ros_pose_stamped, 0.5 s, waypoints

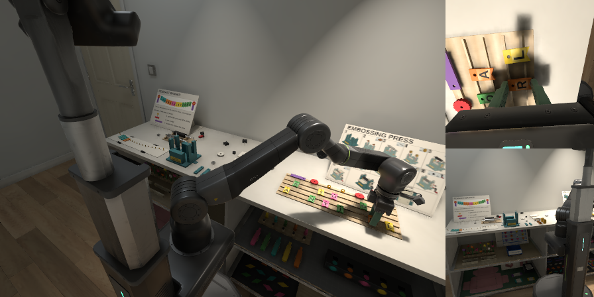R 488 -574 29, 0 0 -100, -100 -1 0, 45. Base. Camera -310 -355 654, 75 45 -49, 52 -85 1
pose: {position: {x: 0.4884, y: -0.5744, z: 0.0294}, orientation: {x: -0.709, y: 0.705, z: 0.001, w: 0.000}}
gripper: {position: 0.0449}
base: {forward: 0.0000, left: 0.0000, turn_left: 0.000}

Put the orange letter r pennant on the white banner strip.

pose: {position: {x: 0.4882, y: -0.5742, z: 0.0571}, orientation: {x: -0.709, y: 0.705, z: -0.002, w: 0.000}}
gripper: {position: 0.0353}
base: {forward: -0.0001, left: 0.0002, turn_left: 0.000}
